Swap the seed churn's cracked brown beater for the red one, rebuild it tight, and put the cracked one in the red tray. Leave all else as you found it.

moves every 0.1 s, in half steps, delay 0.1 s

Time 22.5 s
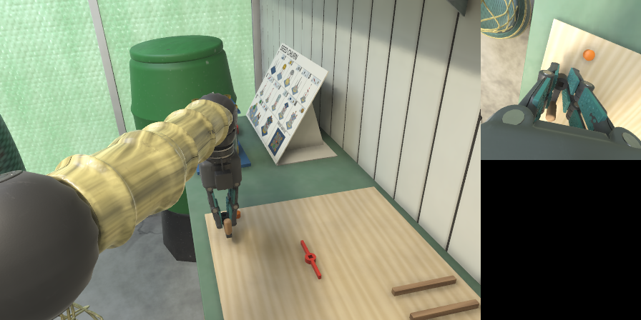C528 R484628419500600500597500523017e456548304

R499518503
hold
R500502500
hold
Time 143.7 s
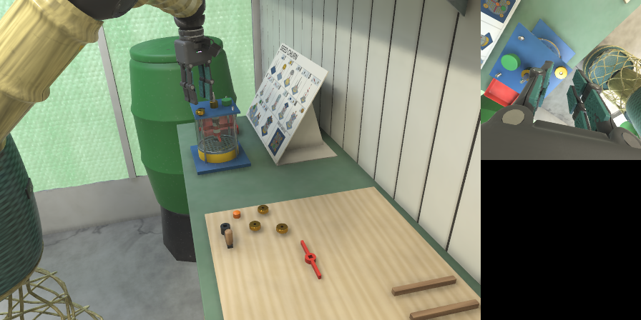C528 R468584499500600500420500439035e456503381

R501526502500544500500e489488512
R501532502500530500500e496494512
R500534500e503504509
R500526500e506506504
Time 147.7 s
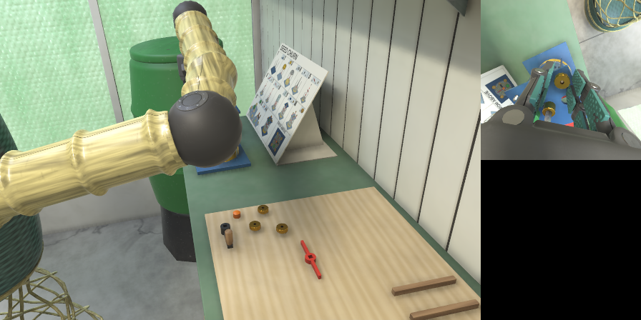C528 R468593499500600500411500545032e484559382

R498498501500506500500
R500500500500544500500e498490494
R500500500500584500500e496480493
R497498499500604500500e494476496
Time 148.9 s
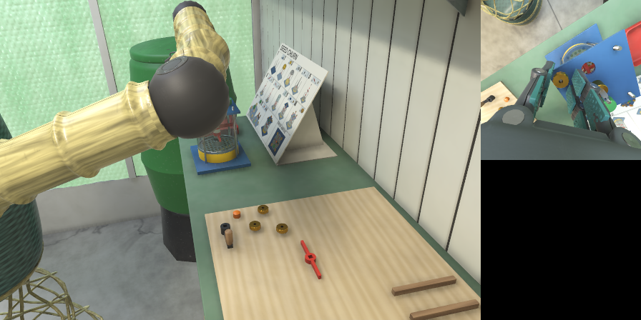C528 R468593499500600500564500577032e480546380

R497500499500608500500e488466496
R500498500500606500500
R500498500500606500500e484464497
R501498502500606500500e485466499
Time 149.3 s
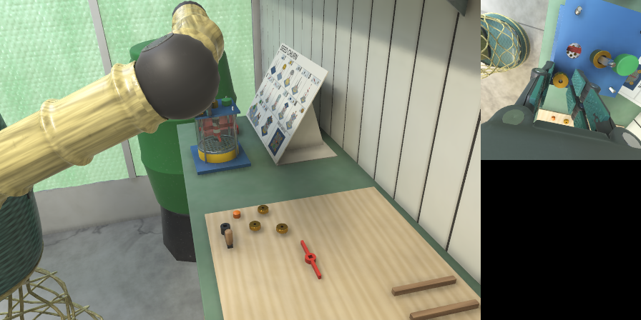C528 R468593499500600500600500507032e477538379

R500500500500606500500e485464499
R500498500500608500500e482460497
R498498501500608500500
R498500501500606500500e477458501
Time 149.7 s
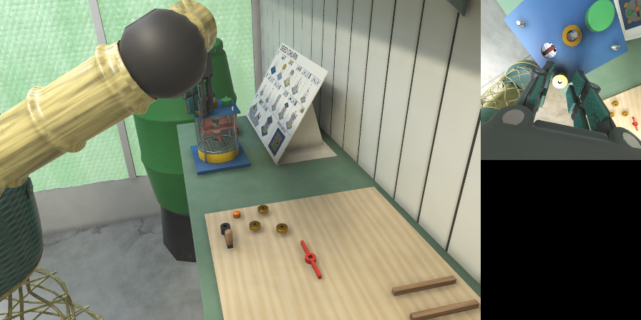C528 R468593499500600500575500433032e474530379

R498498501500606500500e479462501
R500500500500606500500
R500498500500608500500e472454505
R499498503500612500500e472456505
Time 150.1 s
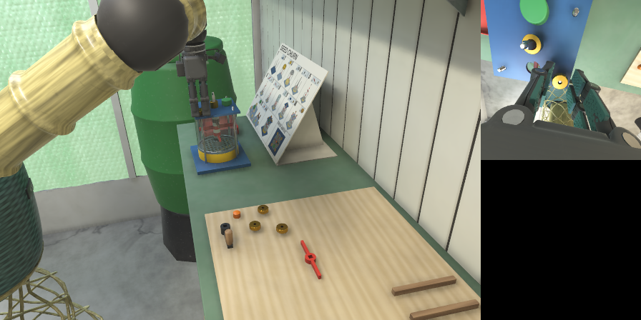C528 R468593499500600500505500400032e468520379

R501500502502612499500e468454506
R500498500500612500500e465448508
R497498499500612500500e462448513
R498498501500604500500
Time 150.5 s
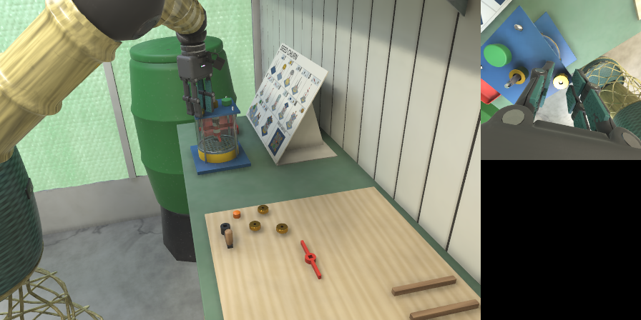C528 R468593499500600500429500430032e461510381

R500500500500564500500
R500498500500524500500e492492501
hold
R502500499500500500485
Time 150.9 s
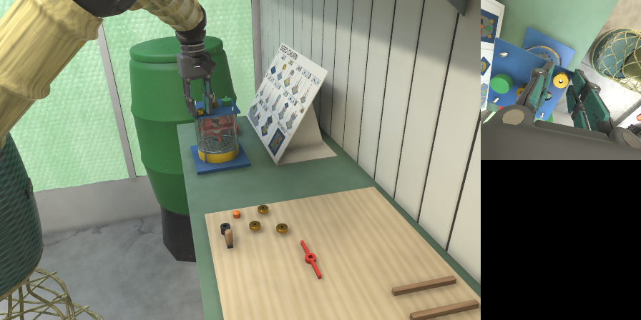C528 R468593499500600500407500463032e456503383

hold
hold
hold
R500500500
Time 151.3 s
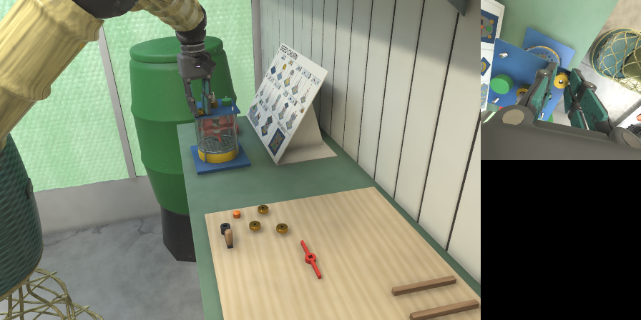C528 R468593499500600500407500463023e456503383

hold
R500500500500498500490
hold
hold
hold
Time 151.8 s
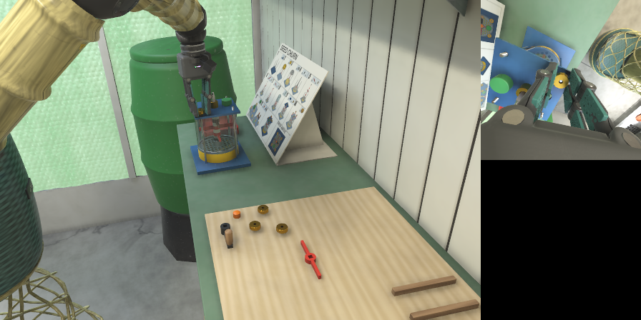C528 R468593499500600500407500462022e456503383

hold
R500500500500454500500e518522492
R500500500500408500500e537544486
R500500500502390499500e541552484
R500500500502388499500e540554487
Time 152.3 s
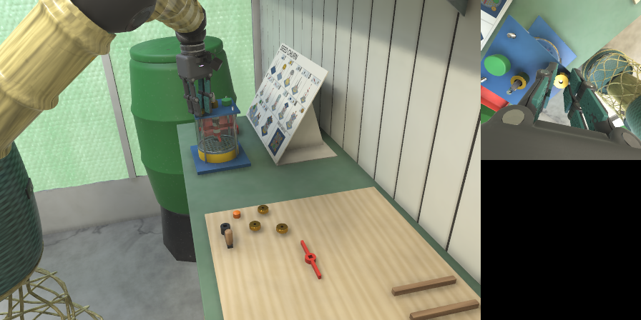C528 R467593499500600500432500427022e460508382

R500500500500386500500e538554487
R500500500500388500500e535552491
R500500500500390500500
R500500500500392500500e527548493
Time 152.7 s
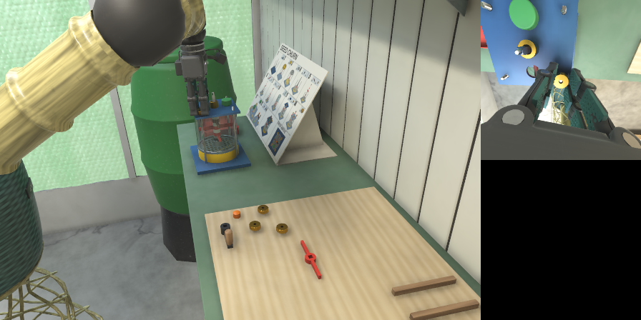C528 R467593499500600500508500400022e467519379

R500500500500392500500
R502500499500392500500e524548496
R502500499500394500500
R502500499500394500500e521544499
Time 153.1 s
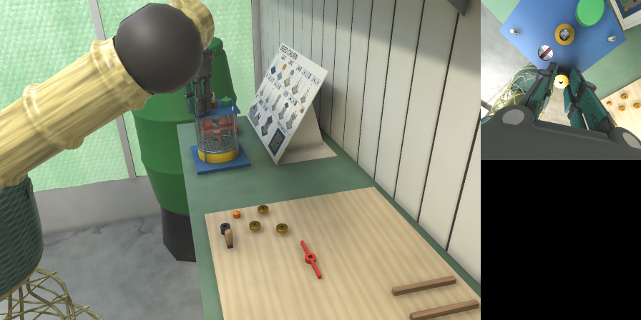C528 R467593499500600500583500445022e474530379

R502500499500394500500e521544499
R502500499500394500500e519542500
R502500499500394500500e515536501
R502500499500392500500e513534502
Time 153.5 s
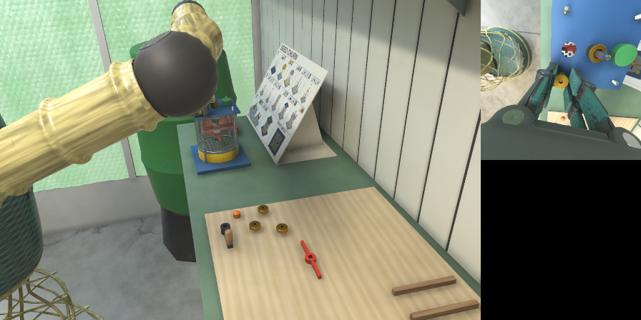C528 R467593499500600500599500511022e477537379

R502500499500392500500e514538504
R502500499500394500500e513538502
R502500499500394500500e511534503
R502502499500392500500e511534503
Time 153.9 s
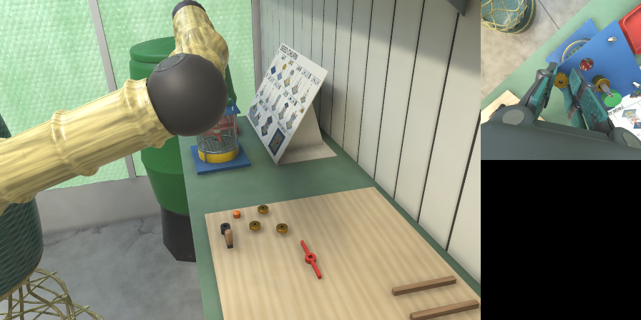C528 R467593499500600500562500579022e480545379

R502502499500392500500e510532505
R502502499502394499500e509532503
R502502499502394499500e508528504
R502502499500394500500e508530504
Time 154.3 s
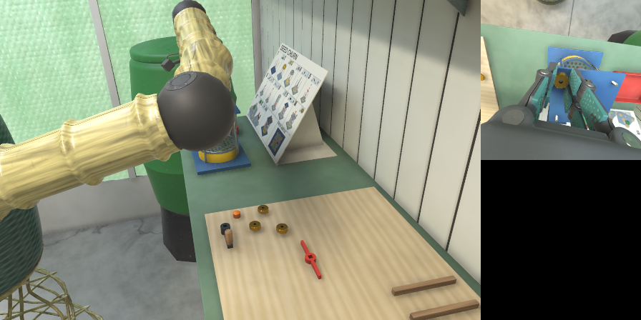C528 R467593499500600500487500599022e482552380

R502502499500392500500e508530504
R502502499500392500500e507528502
R502502499502400499510e505522503
R502502499500438500500
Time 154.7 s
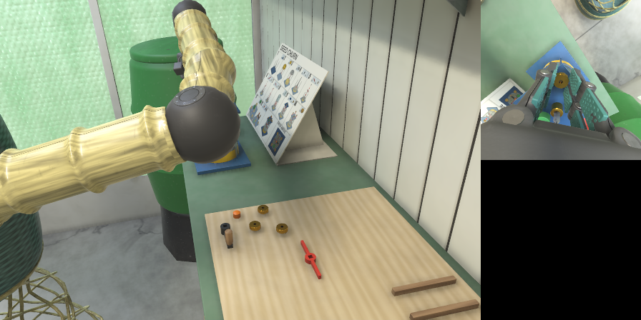C528 R467593499500600500420500560022e483558382

R501502497500478500500
R498500501
R498498501500508500500e501504502
R498498501500544500500e498492501
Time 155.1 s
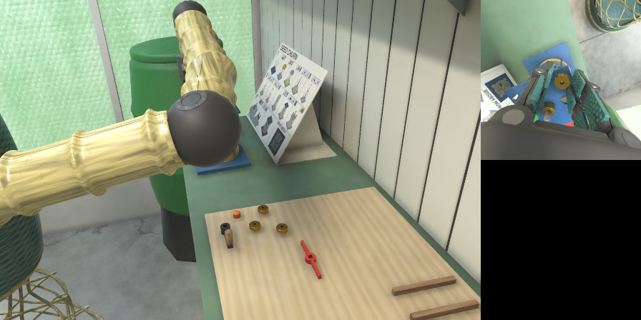C528 R468593499500600500411500546032e484559382

R498500501500584500500e496482495
R498498501500604500500e494472494
R500500500500606500500e494474494
R501500502500606500500e494474494
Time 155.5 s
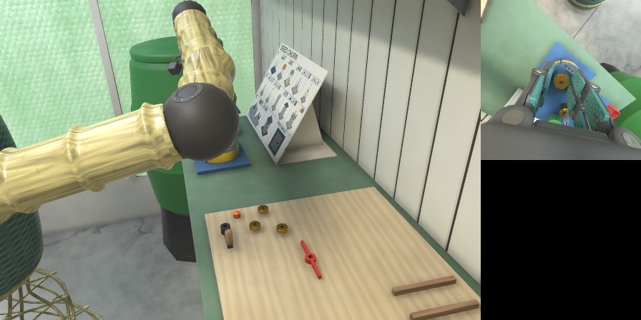C528 R468593499500600500461500592032e482554381

R498500501500606500500e492472496
R498498501500608500500e491468492
R500498500500608500500e490468495
R500498500500606500500e490468495
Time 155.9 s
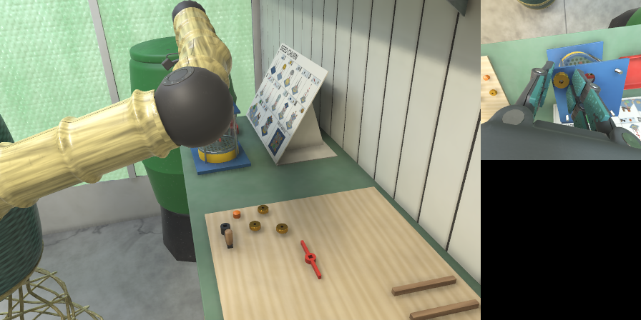C528 R468593499500600500530500595032e481550380

R500498500500606500500e490468495
R498500501500606500500e488466496
R498500501500606500500e488466496
R501498502500608500500e487466494
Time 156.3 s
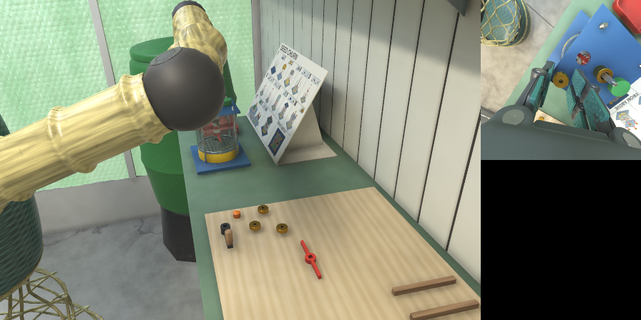C528 R467593499500600500593500537032e478541379

R500498500500608500500
R498498501500606500500e484462497
R498498501500606500500e485466499
R500500500501606502500e485466499
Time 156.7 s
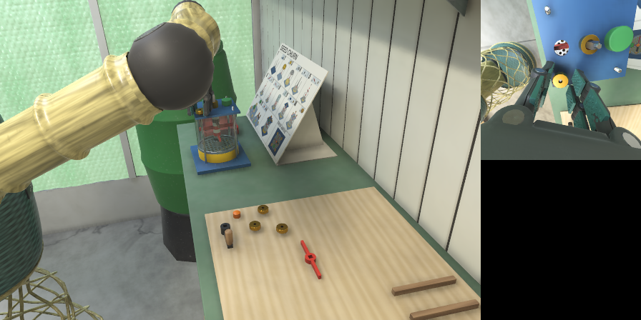C528 R467593499500600500595500468032e476534379

R500500500500606500500e480460498
R498498501500606500500e479458501
R498498501500606500500e477458501
R500498500500608500500e475456502
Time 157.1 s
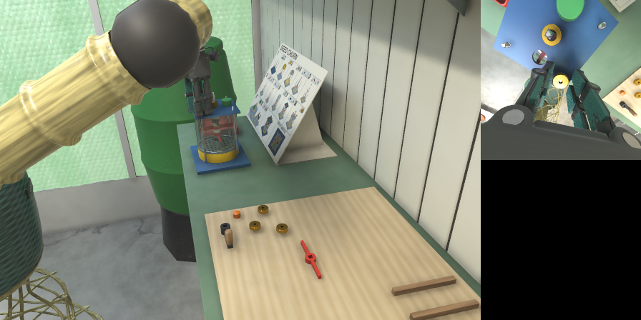C528 R467593499500600500534500406032e470524379

R500500500500610500500e472454503
R501498502500610500500e470452506
R498498501500610500500e468450506
R500498500500612500500e465448508
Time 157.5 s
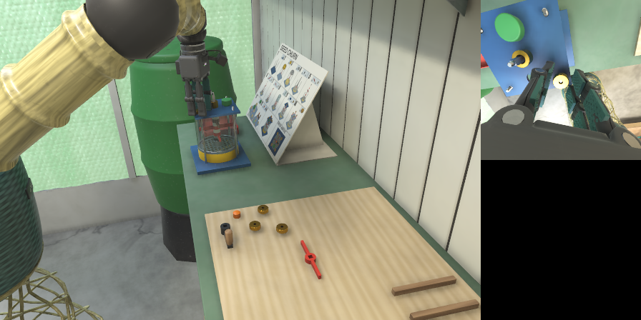C528 R468593499500600500454500411032e464514380

R500500500500612500500e461448511
R498500501500604500500e462452513
R498498501500566500500
R500498500500524500500
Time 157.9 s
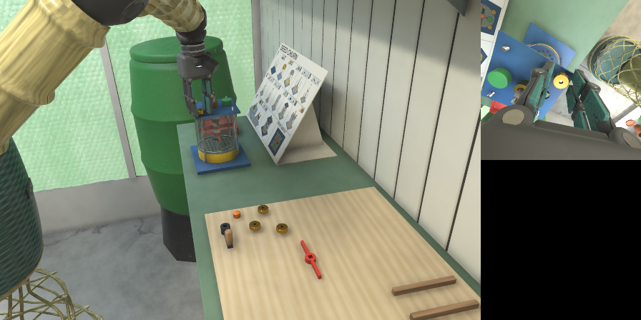C528 R467593499500600500409500459032e458505383

hold
R500500500500500500485
hold
hold
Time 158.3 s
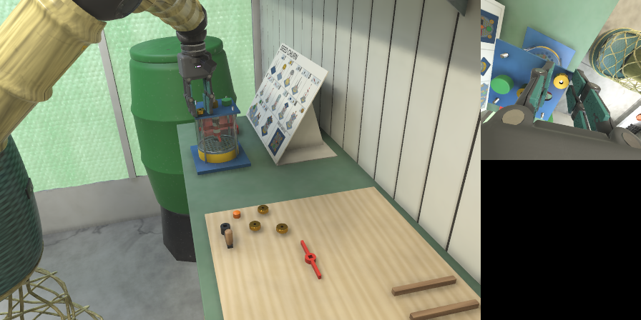C528 R468593499500600500407500463032e456504383

hold
hold
hold
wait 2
R500500500500452500490e520526491
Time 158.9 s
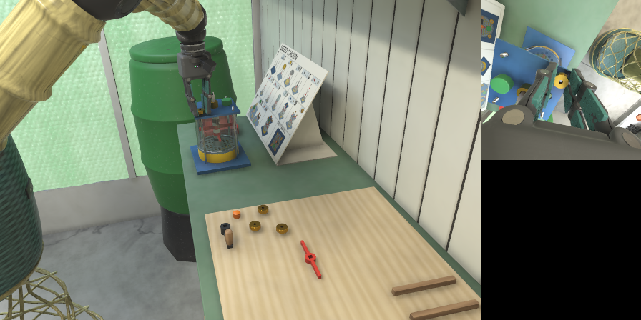C528 R468593499500600500407500463023e456504383

R500500500502406499500e537548486
R500500500502388499500e541554484
R500500500500388500500e540554487
R500500500500388500500e537554490
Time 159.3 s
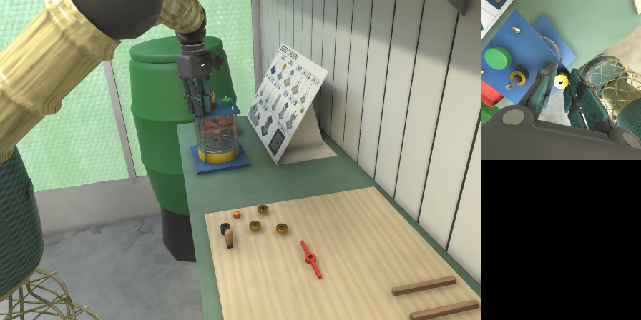C528 R468593499500600500440500420022e462511381

R500500500500388500500e533552491
R500500500500390500500e532550494
R500500500500392500500
R500500500500392500500e524544496
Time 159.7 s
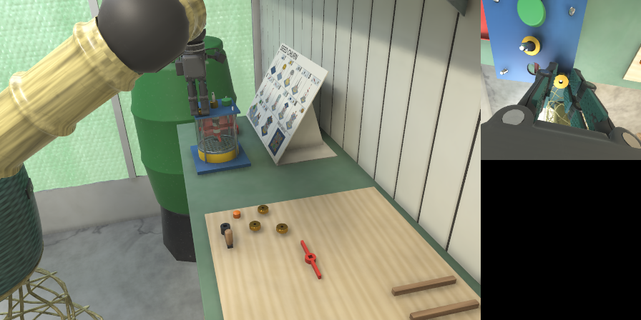C528 R467593499500600500518500402022e469522379

R500500500500392500500e524548496
R502500499500394500500e523546499
R502500499500394500500e521544499
R502500499500394500500
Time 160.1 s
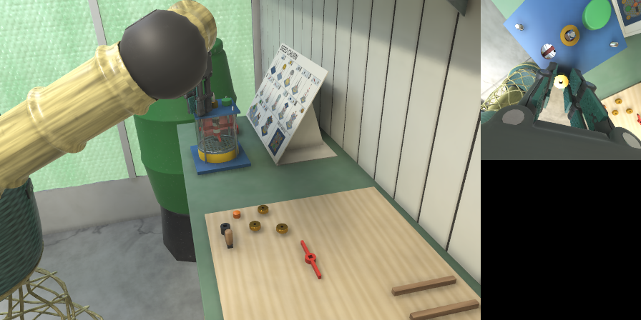C528 R467593499500600500583500445022e474531379

R502500499500394500500e515538501
R502500499500394500500e517540501
R502500499500392500500e515538501
R502502499500392500500e513536502
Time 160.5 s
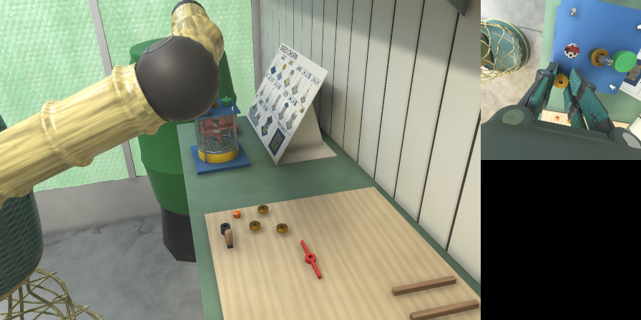C528 R467593499500600500598500521022e478540379

R502502499500394500500e512536504
R502502499500394500500e511534503
R502502499500394500500e510532505
R502502499500394500500e509532503
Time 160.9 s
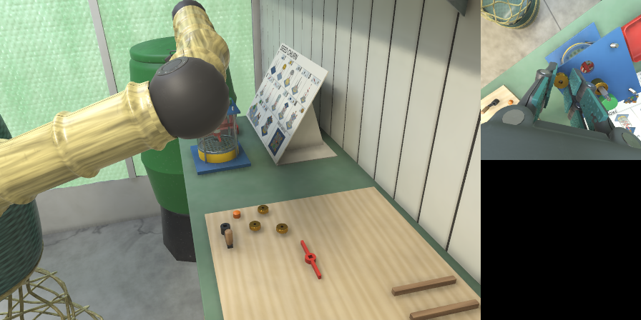C528 R467593499500600500553500585022e480547380

R502502499502392499500e509532503
R502502499502392499500e508530506
R502502499502394499500e508530504
R502502499502394499500e508530504
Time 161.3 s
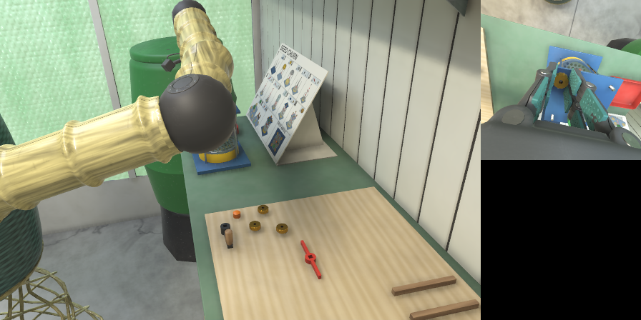C528 R467593499500600500476500597022e482553381

R502502499500392500500e508530504
R502502499500400500510
R502502499500438500500e503514501
R502502499500478500500
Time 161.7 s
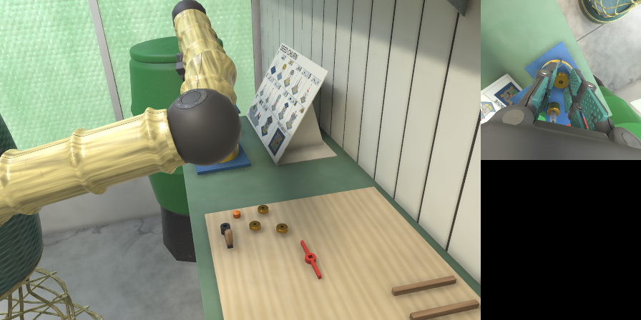C528 R467593499500600500415500553024e484559382

hold
R498498501500508500500
R498498501500544500500e499492496
R498498501500584500500e496482495
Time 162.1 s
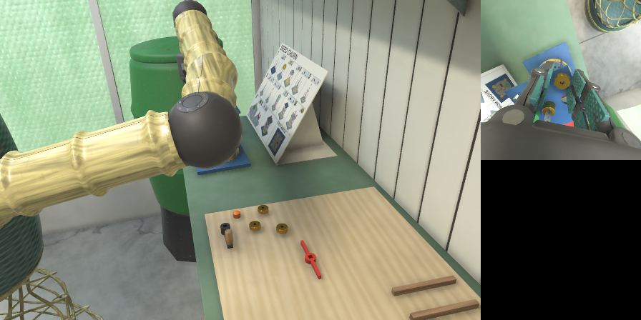C528 R468593499500600500411500546032e484560382

R498500501500604500500e494476496
R498500501500606500500e494474494
R500498500500606500500e494474494
R500500500500606500500
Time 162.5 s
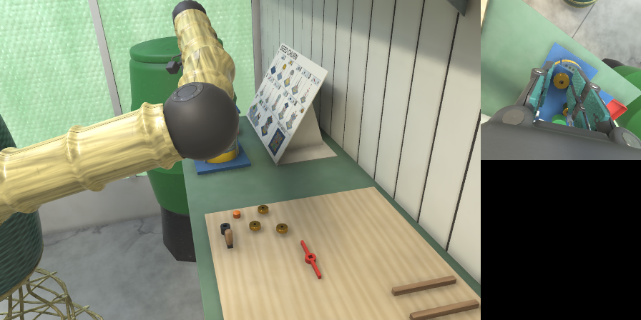C528 R468593499500600500471500596032e482554381

R500500500500606500500e492470494
R498498501500608500500e492472494
R500500500500608500500e491470497
R500498500500606500500e490468495
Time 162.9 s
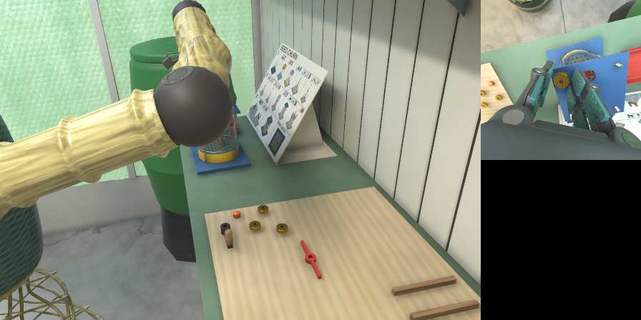C528 R468593499500600500539500592032e481549380

R498498501500606500500e490470495
R499498503500606500500
R500500500500606500500e486464496
R500498500500608500500e486466496
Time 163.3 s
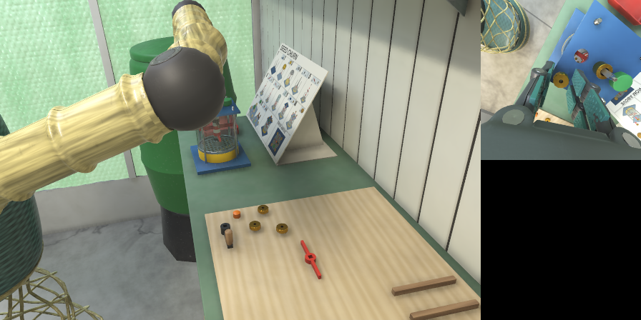C528 R468593499500600500596500527032e478539379

R500500500500608500500e486466496
R500500500500606500500
R498498501500606500500e482460497
R498498501500606500500e483464499
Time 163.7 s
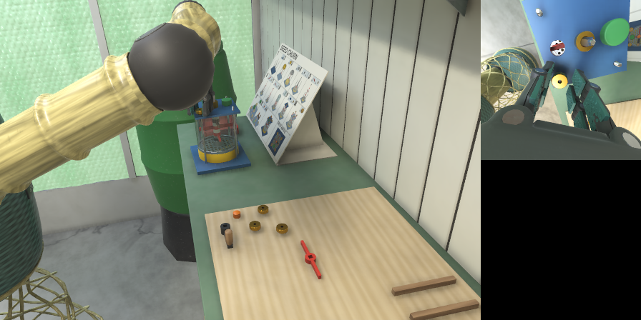C528 R468593499500600500591500459032e475533379

R500500500501606502500e481462500
R500498500500606500500e477458501
R498498501500608500500e475456502
R499498503500610500500e474454504
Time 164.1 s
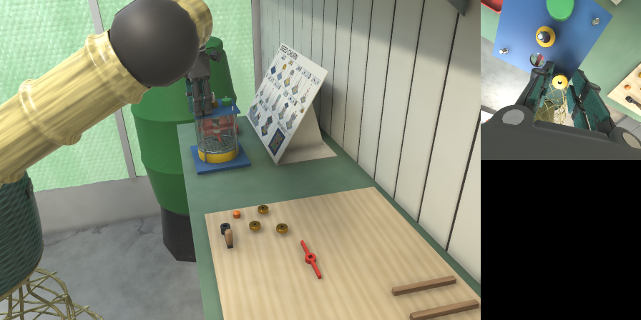C528 R468593499500600500534500406032e471525379

R500498500500610500500e472452505
R500500500500612500500e468452506
R500500500500612500500e465450508
R498498501500612500500e461448511
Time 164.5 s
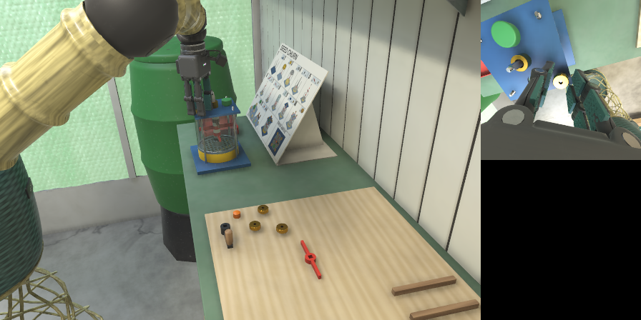C528 R468593499500600500454500411032e465514380

R498498501500604500500e462450513
R500498500500566500500
hold
hold
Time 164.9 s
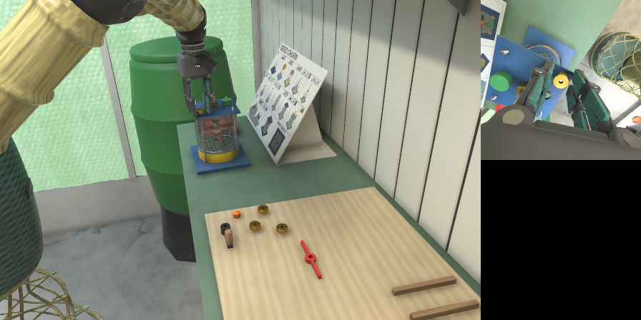C528 R467593499500600500408500462032e457505383

R500500500500500500485
R498500501
hold
hold
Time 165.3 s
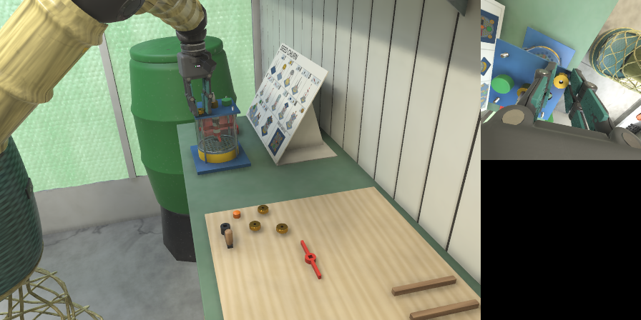C528 R468593499500600500407500463023e457505383

hold
hold
R500500500502452499490e520526491
R500500500502406499500e537548486
R500500500500388500500e542554486
